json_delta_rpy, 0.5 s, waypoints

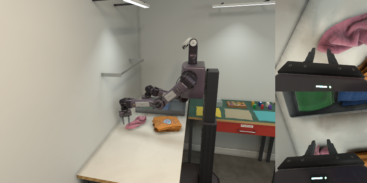R 515 -176 912, 21 0 -98, -98 -3 -21, 39. L 629 106 861, -5 -2 -100, -85 -52 6, 40. Base. Camera 15 1698 1713, 28 -91 -31, -96 -28 -4

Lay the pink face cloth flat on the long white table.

{"right": {"position": {"x": 0.2, "y": 0.0, "z": -0.1}}, "left": {"position": {"x": -2.4, "y": 1.3, "z": -46.0}, "rotation": {"roll": -0.3, "pitch": -0.6, "yaw": -5.8}}, "base": {"forward": 0.0, "left": 0.1, "turn_left": 0.0}}
